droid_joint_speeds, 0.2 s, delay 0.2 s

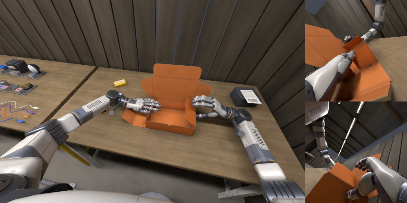R joints 26 28 -19 70 138 -83 -93, 527 -138 120, 3 93 -38, 1 38 93, 81, tips 15 -2 125, 21 92 125, 4 95 125, -13 97 122, -28 91 108. L joints 42 39 -56 69 133 -64 -93, 536 118 5, -3 -59 -81, -6 81 -58, 26, tips 49 -106 74, 27 -140 101, 4 -153 102, -18 -145 97, -40 -121 87. Torso joints 681. Base. Camera 125 13 591, 66 11 -74, 17 -99 0

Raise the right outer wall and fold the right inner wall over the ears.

[0.01, -0.01, 0.00, -0.06, 0.00, -0.03, -0.02, 0.30, 0.000, 0.000, 0.000, 0.000, -0.008, 0.000, 0.000, -0.007, 0.000, 0.000, 0.003, 0.000, 0.000, 0.000, 0.000, 0.00, 0.00, 0.00, 0.00, 0.00, 0.00, 0.00, 0.72, 0.000, 0.000, 0.000, 0.000, 0.000, 0.000, 0.000, 0.000, 0.000, 0.000, 0.000, 0.000, 0.001, -0.002, -0.006, 0.000, 0.000, 0.000, 0.00]
